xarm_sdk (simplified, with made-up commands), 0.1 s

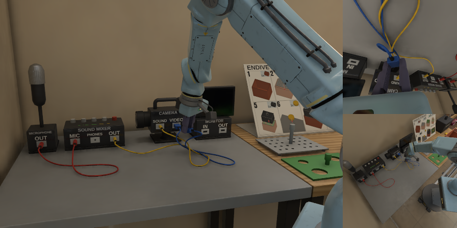R 571 -201 91, 22 -6 -97, 5 100 -5, 20. Camera 62 598 372, 56 -79 -24, -82 -58 0
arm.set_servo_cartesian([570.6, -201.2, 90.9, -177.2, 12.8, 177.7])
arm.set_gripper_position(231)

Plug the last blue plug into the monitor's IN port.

arm.set_servo_cartesian([570.0, -238.0, 85.6, -177.1, 17.4, 157.2])
arm.set_gripper_position(3)
